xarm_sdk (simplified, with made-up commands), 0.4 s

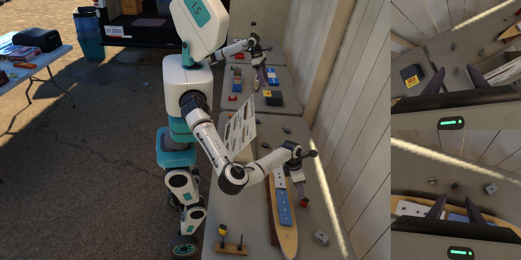R 496 -399 123, 35 -5 -94, -14 -99 0, 58. L 540 264 318, 33 -24 -91, -58 -82 0, 70. Base. Camera -48 -1061 1016, 10 79 -61, 99 -12 0
right.set_servo_cartesian([496.4, -399.1, 122.7, 179.9, -20.6, -8.1])
right.set_gripper_position(388)
left.set_servo_cartesian([539.5, 263.7, 318.2, 179.9, -24.3, -35.2])
left.set_gripper_position(465)
base.move(0.0, 0.0, 0.0)

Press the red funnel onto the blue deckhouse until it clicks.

right.set_servo_cartesian([511.6, -388.8, 113.1, 179.7, -22.6, -25.3])
right.set_gripper_position(355)
left.set_servo_cartesian([539.6, 263.8, 318.1, 179.8, -24.3, -35.2])
